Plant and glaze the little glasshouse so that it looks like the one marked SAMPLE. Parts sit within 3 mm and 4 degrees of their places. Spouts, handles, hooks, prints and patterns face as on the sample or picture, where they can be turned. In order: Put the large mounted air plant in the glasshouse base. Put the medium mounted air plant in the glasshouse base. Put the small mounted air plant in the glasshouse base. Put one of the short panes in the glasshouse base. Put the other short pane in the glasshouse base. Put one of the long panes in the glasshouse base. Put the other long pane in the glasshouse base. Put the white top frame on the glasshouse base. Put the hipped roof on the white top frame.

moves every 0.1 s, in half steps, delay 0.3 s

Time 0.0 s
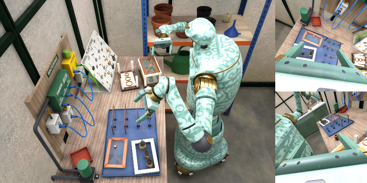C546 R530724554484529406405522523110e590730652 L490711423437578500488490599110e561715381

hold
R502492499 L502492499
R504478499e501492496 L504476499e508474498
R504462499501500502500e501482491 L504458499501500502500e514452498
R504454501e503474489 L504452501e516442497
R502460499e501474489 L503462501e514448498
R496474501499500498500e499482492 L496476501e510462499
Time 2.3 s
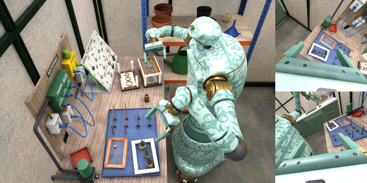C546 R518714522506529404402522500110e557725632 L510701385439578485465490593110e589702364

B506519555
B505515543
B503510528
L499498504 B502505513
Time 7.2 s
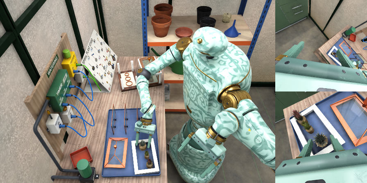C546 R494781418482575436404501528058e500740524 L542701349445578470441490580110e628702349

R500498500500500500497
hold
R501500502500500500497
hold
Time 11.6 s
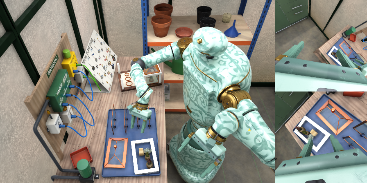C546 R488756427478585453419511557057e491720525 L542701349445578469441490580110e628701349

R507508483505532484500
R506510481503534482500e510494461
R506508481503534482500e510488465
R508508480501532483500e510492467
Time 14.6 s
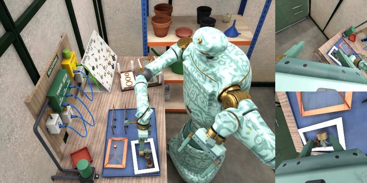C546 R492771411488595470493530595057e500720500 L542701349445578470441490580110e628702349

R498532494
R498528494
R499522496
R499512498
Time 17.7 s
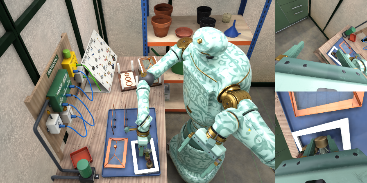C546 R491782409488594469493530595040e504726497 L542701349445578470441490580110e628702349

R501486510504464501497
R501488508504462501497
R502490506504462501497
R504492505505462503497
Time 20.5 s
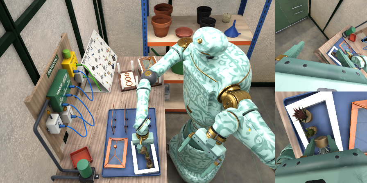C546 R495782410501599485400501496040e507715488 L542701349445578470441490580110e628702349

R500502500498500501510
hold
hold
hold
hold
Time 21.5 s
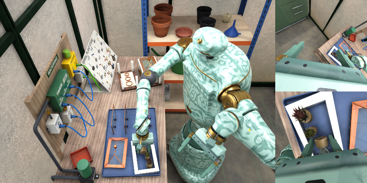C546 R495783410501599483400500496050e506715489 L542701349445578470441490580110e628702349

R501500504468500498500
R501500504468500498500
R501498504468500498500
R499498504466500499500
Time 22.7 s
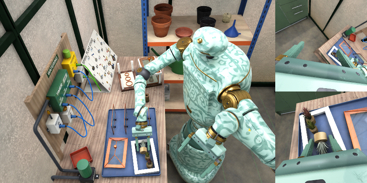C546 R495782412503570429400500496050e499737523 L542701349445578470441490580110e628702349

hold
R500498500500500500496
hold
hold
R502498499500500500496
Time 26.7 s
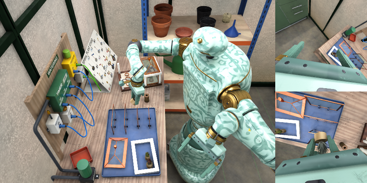C546 R485741471487599493461501592040e487699545 L542701349445578470441490580110e628702349

R491504583503534482500
R493504580503534482500
R493504576502534480500
R492504572500534481500
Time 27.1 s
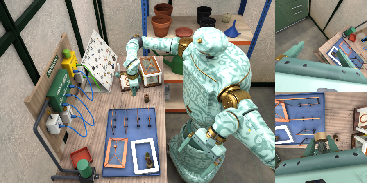C546 R483741488500600498484502599040e490699559 L542701349445578470442490580110e628702349

R493506570498532482500
R493506568498532482500
R493506563496534482500
R493508561494534483500
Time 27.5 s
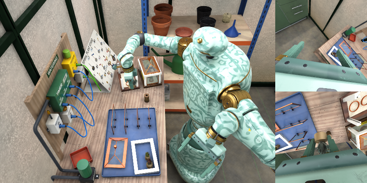C546 R481742504513599497510501600040e495701573 L542701349445578470442490580110e628702349

R494508559494534483500
R493510555494534483500
R493510551493532485500
R493510549491532486500
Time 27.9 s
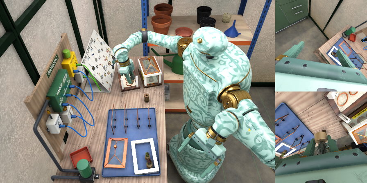C546 R479743518524597490533502594040e502703584 L542701349445578470442490580110e628702349

R492510547489534487500
R493510542489534485500
R492512540489534487500
R492514539487532487500
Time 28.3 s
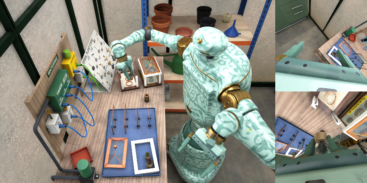C546 R478746529531592478555501583040e509705592 L542701349445578470442490580110e628702349

R491514537486534490500
R491516537486534490500
R491520537486532490500
R488524535485530492500
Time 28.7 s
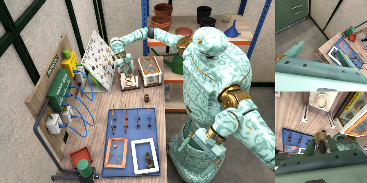C546 R476748537533586462574501567040e517706599 L542701349445578470441490580110e628702349

R490530535485530494500
R492542532487528494500
R492556528488526496500
R495570518493516498500
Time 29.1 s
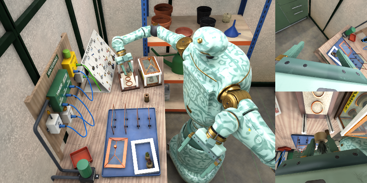C546 R473752545528579446588501548040e523705604 L542701349445578470441490580110e628702349

R501576508497506499500
R503564501
R502546499
R500522500
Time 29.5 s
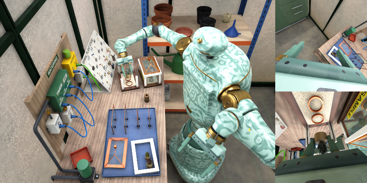C546 R471764550521573435595501532040e527706606 L542701349445578470441490580110e628702349

hold
hold
hold
R502502499503500501500
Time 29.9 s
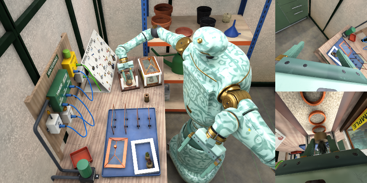C546 R471774550521573435595501532040e525709604 L542701349445578470441490580110e628702349

R502508499504500501500
R500510500507500502500
R499510498507500502500
R499512498
R502512499
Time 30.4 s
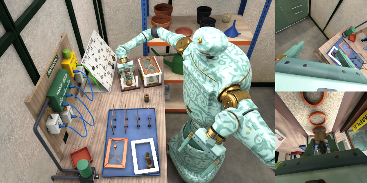C546 R471775550521574436595501532040e525709604 L542701349445578470441490580110e628702349

R502514499
R502512499
hold
hold
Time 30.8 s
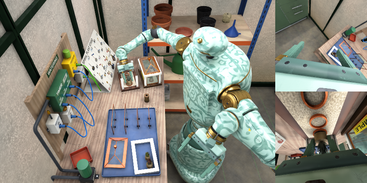C546 R471777550520576439595501532040e524710604 L542701349445578470441490580110e628702349

R500500500
hold
R500500500500500500510
hold
hold
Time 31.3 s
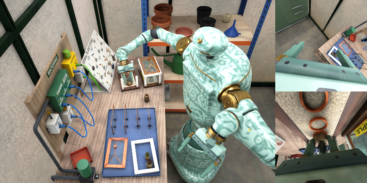C546 R471779550520576439595501532040e524710604 L542701349445578470441490580110e628702349

hold
R501496502
R499482509
R495466516
R494446521
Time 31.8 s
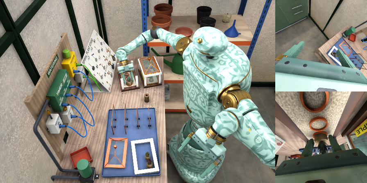C546 R471779550520576439595501532050e524711603 L542701349445578470441490580110e628702349

R494430521
R501424504505490503500
R510428484509478503500
R515440468515470506500
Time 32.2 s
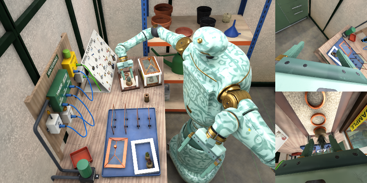C546 R470771554520577439595501532050e525708605 L542701349445578470441490580110e628702349

R519452462515466508500
R520460460513466508500
R520464458513464508500
R519466456514464510500
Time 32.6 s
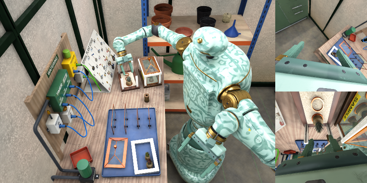C546 R472757550526582449589501546050e525705605 L542701349445578469441490580110e628701349

R519468454514464510500
R518470452512466511500
R517474448511466513500
R517478442509464514500
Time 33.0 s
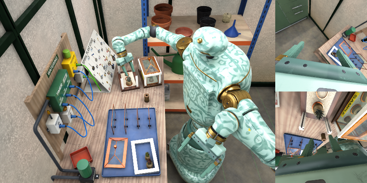C546 R477750541531588465574501568050e520706601 L542701349445578469441490580110e628701349

R515480438509464514500
R514482432509466514500
R510486427507466515500
R510488421507464515500
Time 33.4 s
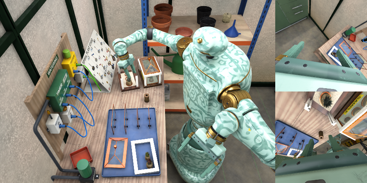C546 R480745530529594480554501584050e512706595 L542701349445578469441490580110e628701349

R511490418505464515500
R510494415504466518500
R508498409504466518500
R506500403501466516500
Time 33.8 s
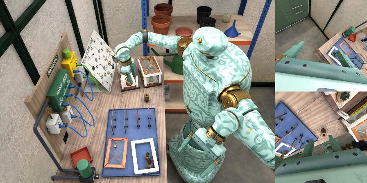C546 R483742514522597492531500595050e502705583 L542701349445578469441490580110e628701349

R506500401501466516500
R505504399499464517500
R506506397499464517500
R505508399497464516500
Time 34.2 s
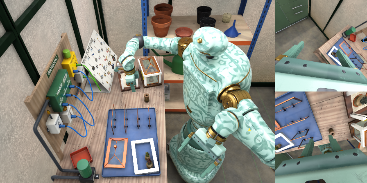C546 R484742495511599499506500600050e493704566 L542701349445578469441490580110e628701349

R506508403495466516500
R507508407494464515500
R506510410494464515500
R507512413492464515500
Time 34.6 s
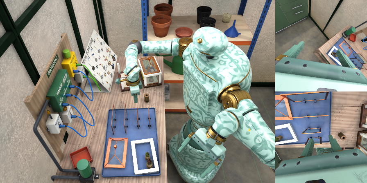C546 R486743473500600500480500598050e488701546 L542701349445578469441490580110e628701349

R509512417492464513500
R510512421492464513500
R510514423489464512500
R510516427489464510500
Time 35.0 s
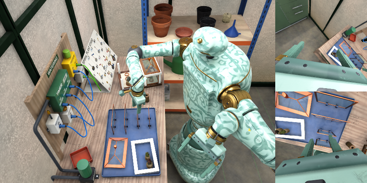C546 R487745454489599495455500589050e488701530 L542701349445578469441490580110e628701349

R510516429489464510500
R511516431489464510500
R514516434488464508500
R514518439488464508500
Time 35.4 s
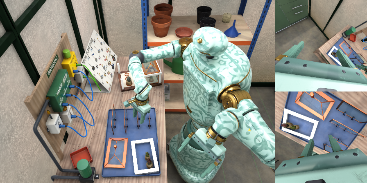C546 R490748438484598485433500575050e490702518 L542701349445578469441490580110e628701349

R514518441487464506500e511532475
R515520443487462506500
R515520444487462506500
R518518446487464504500
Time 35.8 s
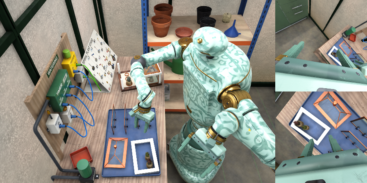C546 R493752425483595474416500555050e492705511 L542701349445578470441490580110e628701349

R518518446486466502500
R517520448486466502500
R517520450486466502500
R516522453487468500500
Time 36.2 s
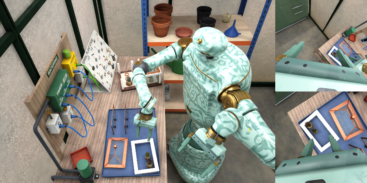C546 R497756412488592462405500530050e495711505 L542701349445578470441490580110e628701349

R516522453487470500500
R517526455487470500500
R516532459489474499500
R510536472494484500500
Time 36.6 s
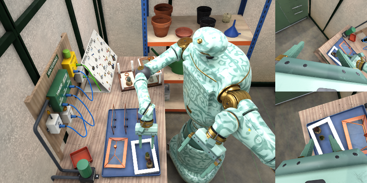C546 R500761402498588452400501506050e499717500 L542701349445578470441490580110e628701349

R503534484
R501522496
hold
R501500502498500501500
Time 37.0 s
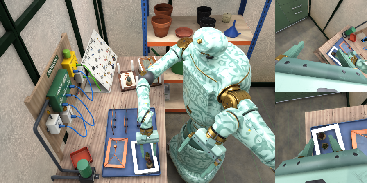C546 R503768394506585448400501491050e503722495 L542701349445578470441490580110e628702349

R500498500
hold
R500500500
R501514496
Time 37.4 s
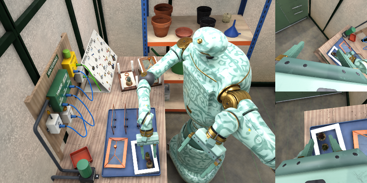C546 R503770394505585447400501491050e504723495 L542701349445578470441490580110e628702349

R501528489
R501538485
R501538483
R501534485
R503528489
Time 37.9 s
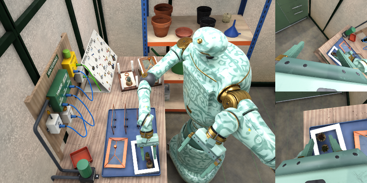C546 R503773393506585447400501491050e506725494 L542701349445578470441490580110e628702349

R502516493
hold
R501500502
R501500502500500500496
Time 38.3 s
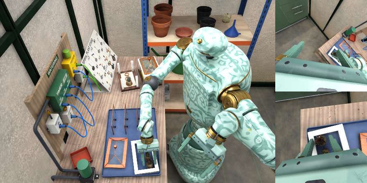C546 R503780389506585447400501491050e510728490 L542701349445578470441490580110e628702349

hold
hold
R501498502500500500496
hold
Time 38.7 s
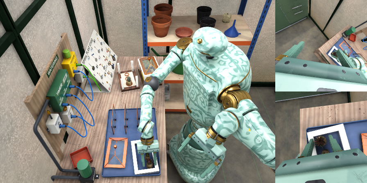C546 R503781389505585447400501491049e511728489 L542701349445578470441490580110e628702349

R500498500500500500496
hold
R502498499500500500496
hold
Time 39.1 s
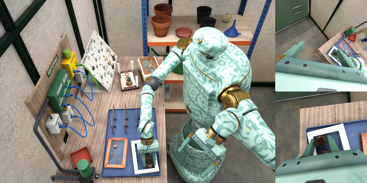C546 R503781389506585447400501491042e511728489 L542701349445578470441490580110e628702349

R501500502500500500496
hold
hold
hold
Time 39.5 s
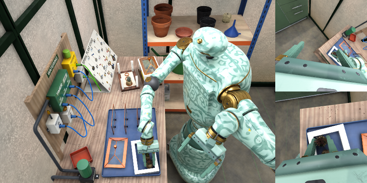C546 R503781389506585447400501491035e511728489 L542701349445578470441490580110e628702349

hold
R500480500
R500458500
R499430504
R496418514
R483420537500498500500e462468538
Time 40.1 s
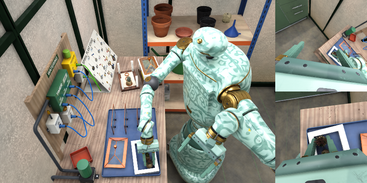C546 R503779389506585447400501491035e510727489 L542701349445578470441490580110e628702349

R472432564e452478560
R463450586501496497500
R458462598501494497500
R462466603
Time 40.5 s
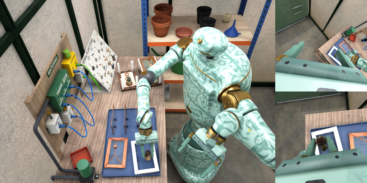C546 R501763394505585447400500490035e504720493 L542701349445578470441490580110e628702349

R468466607
R474464607502498499500
R479462608
R482458607
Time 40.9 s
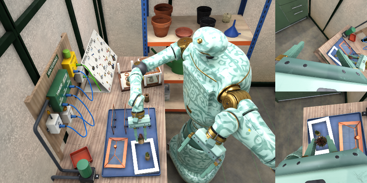C546 R492754414507584447401501488035e494717512 L542701349445578470442490580110e628702349

R486456606499498498500
R488454605
R491454606
R493456606e513484592
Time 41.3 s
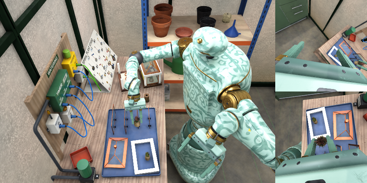C546 R488746436507585447401500487035e488713533 L542701349445578470442490580110e628702349

R491456608
R491462608
R490468611
R489478613
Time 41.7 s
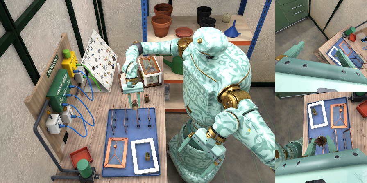C546 R486736458508584447401500487035e489709554 L542701349445578470442490580110e628702349

R487486616
R487496614502498499500
R485504614
R483512615499498498500
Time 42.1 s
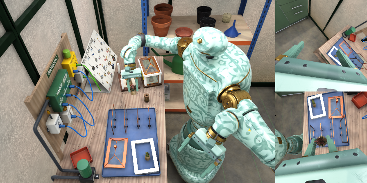C546 R484730482507584447401500487035e496706574 L542701349445578470442490580110e628702349

R481522616499498498500
R482532611500498500500
R480538607503498501500
R482542605503498501500
